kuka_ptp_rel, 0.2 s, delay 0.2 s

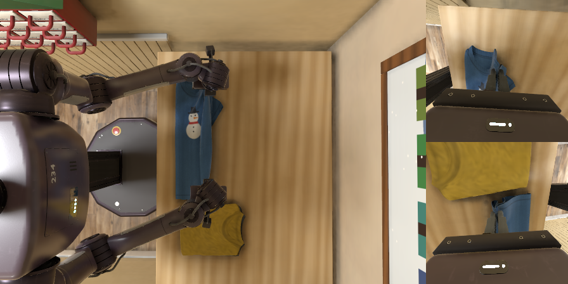R joints 3 -2 -21 86 -21 -98 -46, 403 -66 873, -12 -8 -99, -99 3 12, 4. L joints 2 1 15 88 -34 -99 -72, 412 298 872, -16 5 -99, 99 -1 -16, 5. Torso joints 900. Base. Camera 457 70 2092, -2 3 -100, 100 -2 -2

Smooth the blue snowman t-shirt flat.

R: PTP_REL {A1 2.80, A2 -1.27, A3 1.31, A4 -5.29, A5 0.37, A6 0.51, A7 -0.88}
R: GRIP(6.3)
L: PTP_REL {A1 3.74, A2 0.86, A3 -0.66, A4 -6.31, A5 0.79, A6 -0.33, A7 -0.33}
L: GRIP(6.1)
